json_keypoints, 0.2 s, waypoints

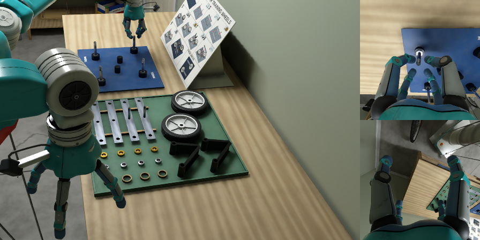R 460 -210 1174, -1 0 -100, -7 100 0, 126, tips 0 -73 123, 72 0 123, 0 72 123, -72 0 123. L 259 825 945, 1 4 -100, 95 -32 0, 28, tips 0 21 123, 21 0 123, 0 -21 123, -21 0 123. Base. Camera 666 -617 1677, -10 79 -61, 98 19 9
{"right": {"points": [460.8, -209.7, 1294.5, 465.2, -282.9, 1174.7, 455.1, -137.2, 1174.3], "thumb": [0.0, -72.6, 123.2], "index": [72.4, 0.0, 123.3], "middle": [0.0, 72.4, 123.3], "ring": [-72.4, 0.0, 123.3]}, "left": {"points": [258.0, 821.0, 1065.4, 281.9, 817.6, 945.4, 236.5, 833.1, 945.5], "thumb": [0.0, 20.8, 123.0], "index": [20.7, 0.0, 123.2], "middle": [0.0, -20.6, 122.9], "ring": [-20.9, 0.0, 123.0]}, "base": [0.0, 0.0, 0.000]}

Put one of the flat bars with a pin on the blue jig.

{"right": {"points": [460.6, -210.1, 1294.5, 465.0, -283.3, 1174.7, 454.8, -137.5, 1174.4]}, "left": {"points": [269.0, 791.7, 1087.1, 293.7, 788.1, 967.2, 246.7, 804.1, 967.3], "thumb": [0.0, 21.7, 123.0], "index": [21.2, 0.0, 123.1], "middle": [0.0, -21.4, 122.9]}}
